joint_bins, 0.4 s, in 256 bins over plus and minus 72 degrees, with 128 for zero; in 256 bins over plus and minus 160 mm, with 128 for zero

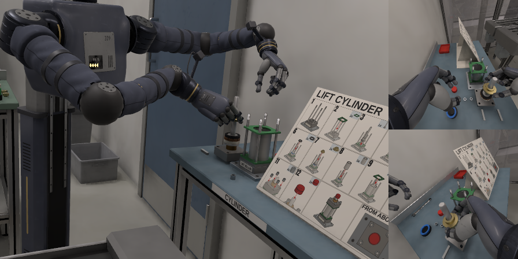R joints 68 8 -87 110 13 -75 138, 483 186 129, 20 76 -61, 97 -25 0, 23, tips 15 20 124, 15 73 126, 6 45 63, -10 43 56, -22 41 51. L joints 59 79 -47 104 104 -60 19, 514 321 206, -9 -47 -88, -98 19 -1, 28, tips 15 -25 124, 24 -68 125, 6 -68 125, -10 -40 66, -21 -39 59. Torso joints 678. Base. Camera 1055 -956 427, -51 82 -26, 84 54 9

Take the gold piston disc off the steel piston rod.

135 127 135 131 137 123 125 22 128 128 128 128 128 128 128 128 128 128 128 128 128 128 128 127 129 128 126 130 129 127 75 128 128 128 128 128 128 128 128 128 128 128 128 128 128 128 129 128 128 128
